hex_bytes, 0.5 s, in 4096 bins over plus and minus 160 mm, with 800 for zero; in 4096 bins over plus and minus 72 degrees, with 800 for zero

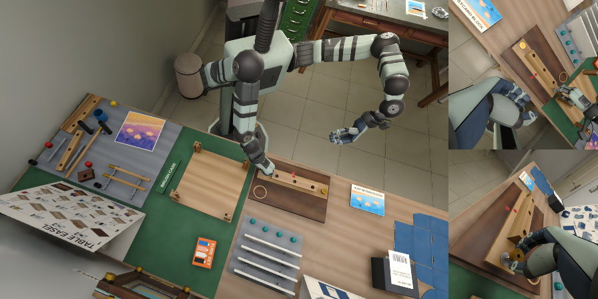R 207 894 313, 0 100 1, 84 1 -54, 18, tips 12 22 104, 19 54 105, 5 53 105, -9 36 47. L 448 718 391, -96 27 -1, -26 -91 32, 20, tips 12 -23 105, 18 -55 105, 3 -55 105, -10 -56 102. Base. Camera 962, 3 91 42, 100 -3 0

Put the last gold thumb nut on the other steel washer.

8097F985C80180A800F53800800800800800800800800800800800800800800800800800800C32800800800800800800800800800800800800800800800
